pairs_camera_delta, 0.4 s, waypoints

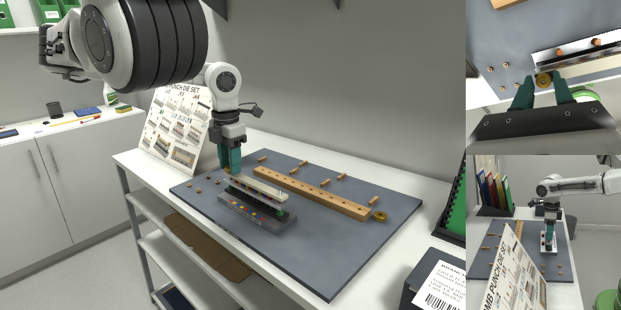R -7 29 762, 7 91 40, 59 28 -76, 37. Base. Camera 443, -7 -91 -40

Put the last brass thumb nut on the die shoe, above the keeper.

position x=+5 y=-25 z=-14 rotation rx=-0.2 ry=-2.3 rz=-1.0 grip=+9
